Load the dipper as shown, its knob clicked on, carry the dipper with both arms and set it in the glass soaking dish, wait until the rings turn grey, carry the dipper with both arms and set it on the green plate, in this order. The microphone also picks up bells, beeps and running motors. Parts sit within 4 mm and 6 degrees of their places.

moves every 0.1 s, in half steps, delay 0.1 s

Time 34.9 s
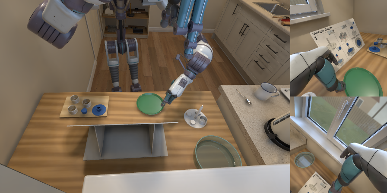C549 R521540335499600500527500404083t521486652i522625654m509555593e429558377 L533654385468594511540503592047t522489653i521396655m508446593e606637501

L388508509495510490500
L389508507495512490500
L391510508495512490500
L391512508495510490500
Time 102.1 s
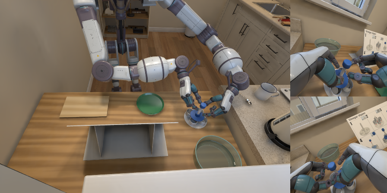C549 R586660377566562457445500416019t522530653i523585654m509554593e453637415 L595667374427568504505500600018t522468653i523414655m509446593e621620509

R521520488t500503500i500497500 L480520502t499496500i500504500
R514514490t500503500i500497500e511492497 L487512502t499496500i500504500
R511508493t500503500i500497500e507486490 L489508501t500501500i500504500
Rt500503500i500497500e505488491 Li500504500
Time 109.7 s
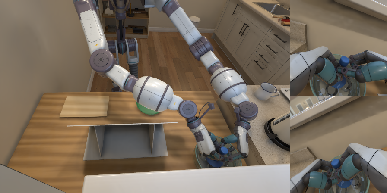C549 R595662311577562483478500403000t522544652i524570654m509556579e459612399 L597670311430568478471500596001t522459652i525430654m509444578e596618456

hold
hold
hold
R496498499t502513496i502487495 Lt502488497i501513496
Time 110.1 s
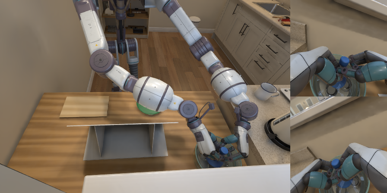C549 R595662311577562483478500403000t522544652i524570654m509556579e459612399 L597669311430568478471500596001t522459652i525430654m509444578e596618456

Rt501506498i501494498 Lt501495499i500505499
Rt500499500i500501500 Lt500501500i501500500
Li501499500
Rt500499500
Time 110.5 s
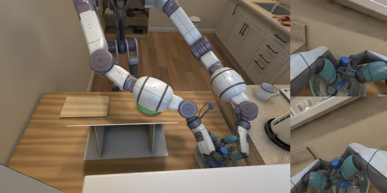C549 R595662311577562482478500403001t522542653i524572654m509556579e459612398 L597669311430568478471500596004t522461652i525428655m509444578e596618456

R497500501i500501500 L504498501t500500499i499499500
R489492503t500498500i499502500 L513486504t500502500i499498500
R480484504t500493500i499507500m500500502 L525474508t500506500i498492499m500501503
R469472507t500489501i498512500m500499506 L536462511t500510501i498487500m500499505
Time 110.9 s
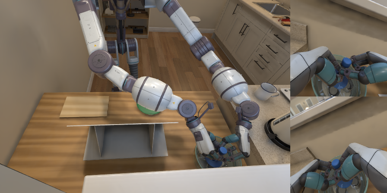C549 R593660311577562482477500403005t522540653i524575655m509556579e455613397 L599667312430568478471500596007t522463652i524426654m509444579e598617456

R461468511t500488500i498513500m500497507 L542458513t500513501i498485500m500501505
R458468508t500488500i499513500m500499508e441496480 L540466512i498488501m500501509
R463472505t500493500i499508500m500501505e451494483 L527478506
R472482502m500500506e462496488 L514492502m500500507
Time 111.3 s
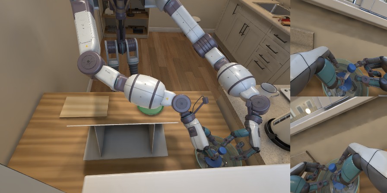C549 R585654313577562482477500403026t521526653i522590655m509554588e444613394 L607660314430568478470500596026t522475653i522410655m509446588e601613457

R479490500i500501500m500500505e473498492 L506496502i500499500m500500503
R490496499498500499500e485498495 Lm500500503
R497496501e494498498
Re500498500 L500500500
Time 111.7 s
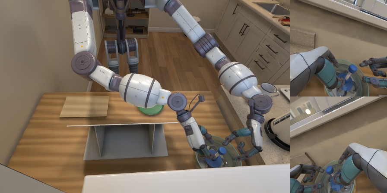C549 R582652313577561481477499403027t521525653i522592655m509554593e441612393 L608659314430568478471500596028t522476653i522409655m509446592e601613458

hold
hold
hold
hold
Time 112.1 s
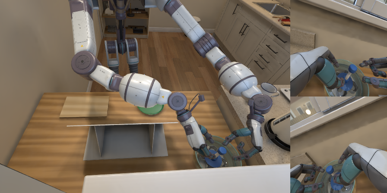C549 R582653314577561482477499403027t521525653i522592655m509554593e441612393 L608660314430568478471500596028t522476653i522409655m509446593e601613457

hold
hold
hold
hold
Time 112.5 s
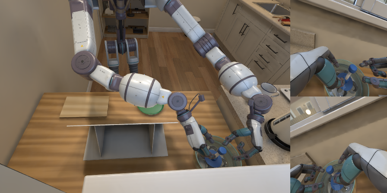C549 R582652314577561482477499403027t521525653i522592655m509554593e441612393 L608660314430568478471500596028t522476653i522409655m509446593e601613457

hold
hold
hold
hold
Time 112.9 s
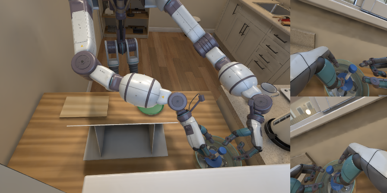C549 R582652314577561482477499403027t521525653i522592655m509554593e441612393 L608660314430568478471500596028t522476653i522409655m509446593e601613457

hold
hold
hold
hold
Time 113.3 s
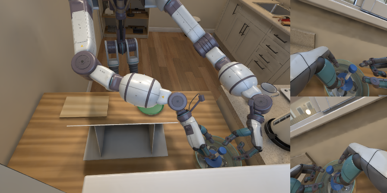C549 R582652314577561482477499403027t521525653i522592655m509554593e441612393 L608660314430568478471500596028t522476653i522409655m509446593e601613457

hold
hold
hold
hold
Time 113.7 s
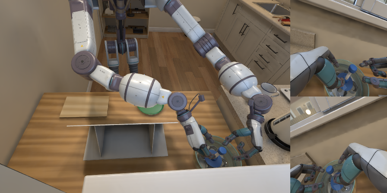C549 R582652314577561482477499403027t521525653i522592655m509554593e441612393 L608660314430568478471500596028t522476653i522409655m509446593e601613457

hold
hold
hold
hold
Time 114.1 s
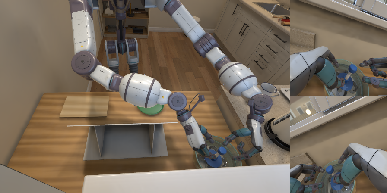C549 R582652314577561482477499403027t521525653i522592655m509554593e441612393 L608660314430568478471500596028t522476653i522409655m509446593e601613457

hold
hold
hold
hold
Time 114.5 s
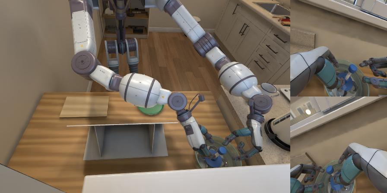C549 R582652314577561482477499403027t521525653i522592655m509554593e441612393 L608660314430568478471500596028t522476653i522409655m509446593e601613457

hold
hold
hold
hold
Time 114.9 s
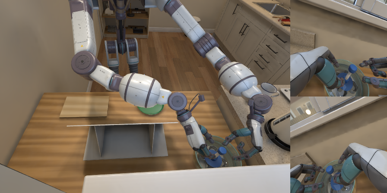C549 R582652314577561482477499403027t521525653i522592655m509554593e441612393 L608660314430568478471500596028t522476653i522409655m509446593e601613457

hold
hold
hold
hold
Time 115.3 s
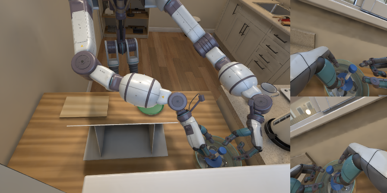C549 R582652314577561482477499403027t521525653i522592655m509554593e441612393 L608660314430568478471500596028t522476653i522409655m509446593e601613457

hold
hold
hold
hold
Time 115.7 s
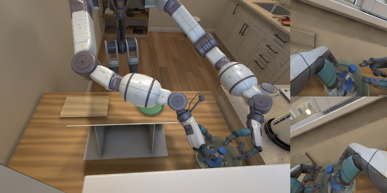C549 R582652314577561482477499403027t521525653i522592655m509554593e441612393 L608660314430568478471500596028t522476653i522409655m509446593e601613457

hold
hold
hold
hold
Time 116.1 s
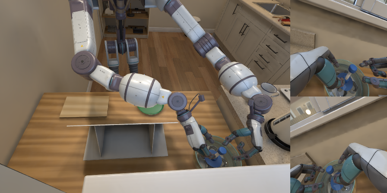C549 R582652314577561482477499403027t521525653i522592655m509554593e441612393 L608660314430568478471500596028t522476653i522409655m509446593e601613457

hold
hold
hold
hold
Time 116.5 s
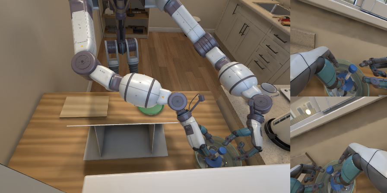C549 R582652314577561482477499403027t521525653i522592655m509554593e441612393 L608660314430568478471500596028t522476653i522409655m509446593e601613457

hold
hold
hold
hold
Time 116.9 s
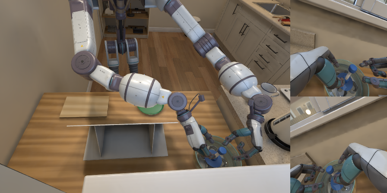C549 R582652314577561482477499403027t521525653i522592655m509554593e441612393 L608660314430568478471500596028t522476653i522409655m509446593e601613457

hold
hold
hold
hold
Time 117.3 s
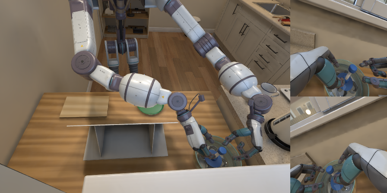C549 R582652314577561482477499403027t521525653i522592655m509554593e441612393 L608660314430568478471500596028t522476653i522409655m509446593e601613457

hold
hold
hold
hold
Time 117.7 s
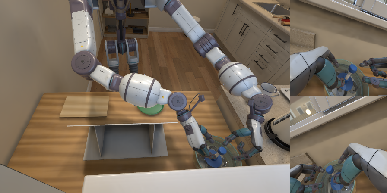C549 R582652314577561482477499403027t521525653i522592655m509554593e441612393 L608660314430568478471500596028t522476653i522409655m509446593e601613457

hold
hold
hold
hold
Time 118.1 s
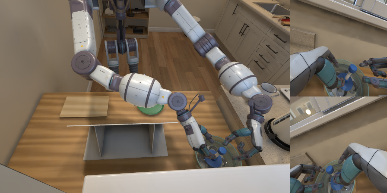C549 R582652314577561482477499403027t521525653i522592655m509554593e441612393 L608660314430568478471500596028t522476653i522409655m509446593e601613457

hold
hold
hold
hold
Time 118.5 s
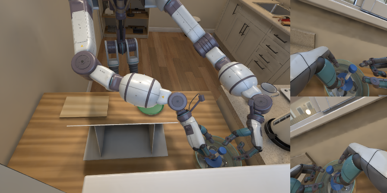C549 R582652314577561482477499403027t521525653i522592655m509554593e441612393 L608660314430568478471500596028t522476653i522409655m509446593e601613457

hold
hold
hold
hold
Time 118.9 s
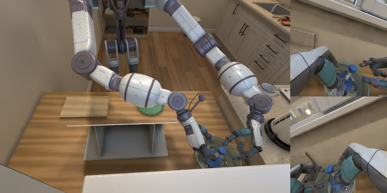C549 R582652314577561482477499403027t521525653i522592655m509554593e441612393 L608660314430568478471500596028t522476653i522409655m509446593e601613457

hold
hold
hold
hold
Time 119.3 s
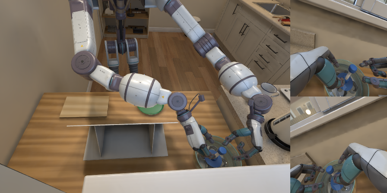C549 R582652314577561482477499403027t521525653i522592655m509554593e441612393 L608660314430568478471500596028t522476653i522409655m509446593e601613457

hold
hold
hold
hold
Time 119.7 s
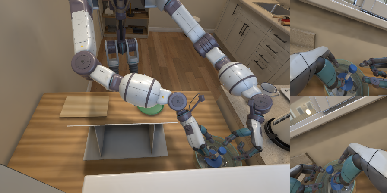C549 R582652314577561482477499403027t521525653i522592655m509554593e441612393 L608660314430568478471500596028t522476653i522409655m509446593e601613457

hold
hold
hold
hold
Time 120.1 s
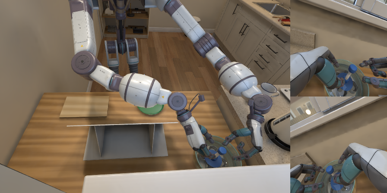C549 R582652314577561482477499403027t521525653i522592655m509554593e441612393 L608660314430568478471500596028t522476653i522409655m509446593e601613457

hold
hold
hold
hold
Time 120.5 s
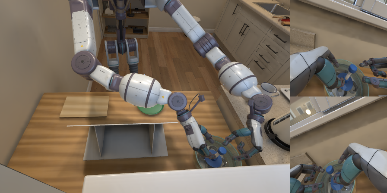C549 R582652314577561482477499403027t521525653i522592655m509554593e441612393 L608660314430568478471500596028t522476653i522409655m509446593e601613457

hold
hold
hold
hold
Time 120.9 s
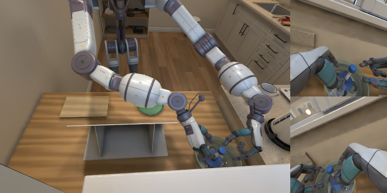C549 R582652314577561482477499403027t521525653i522592655m509554593e441612393 L608660314430568478471500596028t522476653i522409655m509446593e601613457

hold
hold
hold
hold
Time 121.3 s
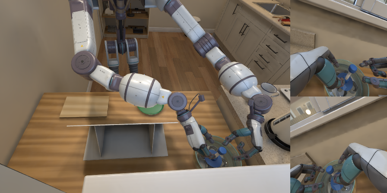C549 R582652314577561482477499403027t521525653i522592655m509554593e441612393 L608660314430568478471500596028t522476653i522409655m509446593e601613457

hold
hold
hold
hold
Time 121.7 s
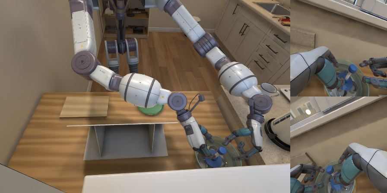C549 R582652314577561482477499403027t521525653i522592655m509554593e441612393 L608660314430568478471500596028t522476653i522409655m509446593e601613457

hold
hold
hold
hold
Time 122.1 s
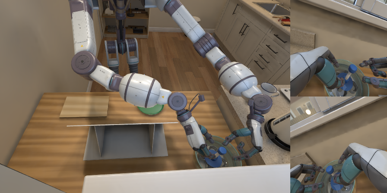C549 R582652314577561482477499403027t521525653i522592655m509554593e441612393 L608660314430568478471500596028t522476653i522409655m509446593e601613457

hold
hold
hold
hold
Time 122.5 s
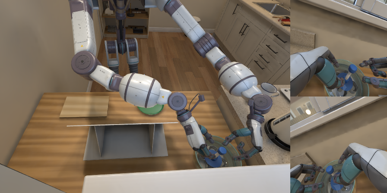C549 R582652314577561482477499403027t521525653i522592655m509554593e441612393 L608660314430568478471500596028t522476653i522409655m509446593e601613457

hold
hold
hold
hold
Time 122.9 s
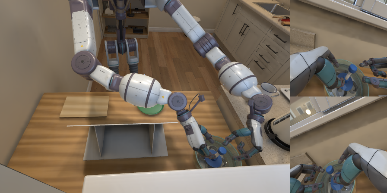C549 R582652314577561482477499403027t521525653i522592655m509554593e441612393 L608660314430568478471500596028t522476653i522409655m509446593e601613457

hold
hold
hold
hold
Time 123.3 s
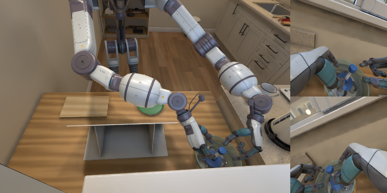C549 R582652314577561482477499403027t521525653i522592655m509554593e441612393 L608660314430568478471500596028t522476653i522409655m509446593e601613457

hold
hold
hold
hold
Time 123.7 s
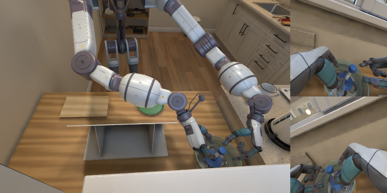C549 R582652314577561482477499403027t521525653i522592655m509554593e441612393 L608660314430568478471500596028t522476653i522409655m509446593e601613457

hold
hold
hold
hold
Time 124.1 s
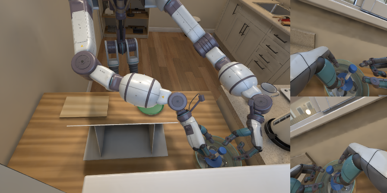C549 R582652314577561482477499403027t521525653i522592655m509554593e441612393 L608660314430568478471500596028t522476653i522409655m509446593e601613457

hold
hold
hold
hold
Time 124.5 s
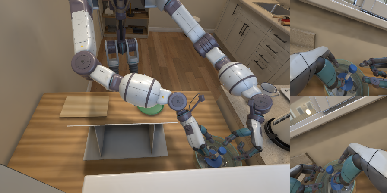C549 R582652314577561482477499403027t521525653i522592655m509554593e441612393 L608660314430568478471500596028t522476653i522409655m509446593e601613457

hold
hold
hold
hold
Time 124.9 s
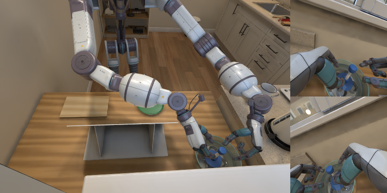C549 R582652314577561482477499403027t521525653i522592655m509554593e441612393 L608660314430568478471500596028t522476653i522409655m509446593e601613457

hold
hold
hold
hold
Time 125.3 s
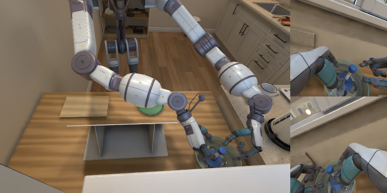C549 R582652314577561482477499403027t521525653i522592655m509554593e441612393 L608660314430568478471500596028t522476653i522409655m509446593e601613457

hold
hold
hold
hold
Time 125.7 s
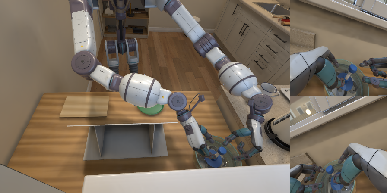C549 R582652314577561482477499403027t521525653i522592655m509554593e441612393 L608660314430568478471500596028t522476653i522409655m509446593e601613457

hold
hold
hold
hold
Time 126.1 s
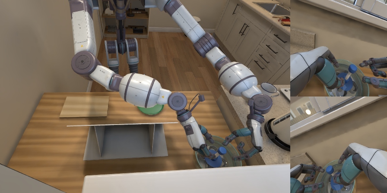C549 R582652314577561482477499403027t521525653i522592655m509554593e441612393 L608660314430568478471500596028t522476653i522409655m509446593e601613457

hold
hold
hold
hold
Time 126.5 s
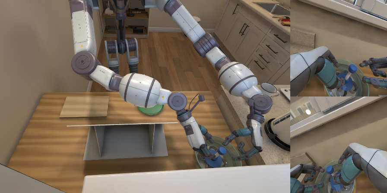C549 R582652314577561482477499403027t521525653i522592655m509554593e441612393 L608660314430568478471500596028t522476653i522409655m509446593e601613457

hold
hold
hold
hold
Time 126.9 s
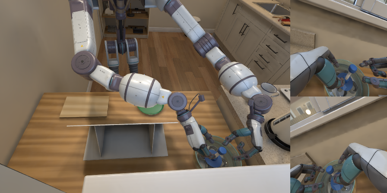C549 R582652314577561482477499403027t521525653i522592655m509554593e441612393 L608660314430568478471500596028t522476653i522409655m509446593e601613457

hold
hold
hold
hold
